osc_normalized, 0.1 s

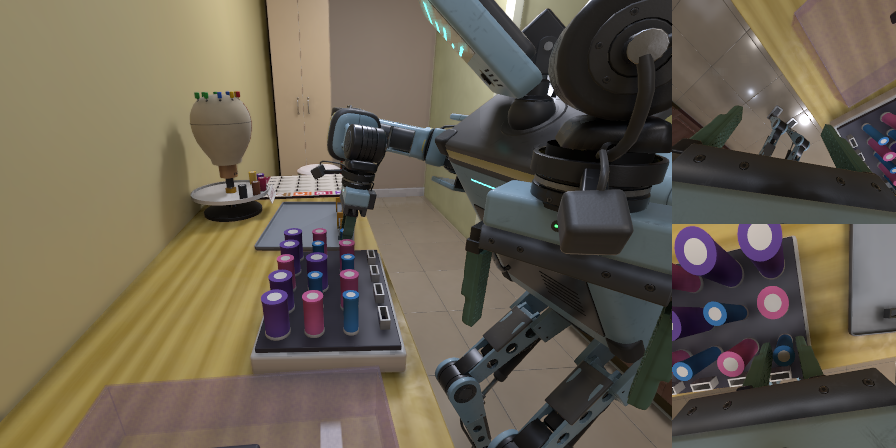R 426 -164 101, 19 -4 -98, -21 -98 0, 33. L 404 331 219, 0 0 -100, 47 -88 0, 110. Base. Camera 619 498 414, -23 -90 -38, -97 26 -2

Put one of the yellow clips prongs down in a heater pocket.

[-0.001, 0.001, 0.007, 0.000, 0.000, 0.000, 0.29, 0.000, 0.000, 0.000, 0.000, 0.000, 0.000, -1.00, 0.000, 0.000, 0.000]
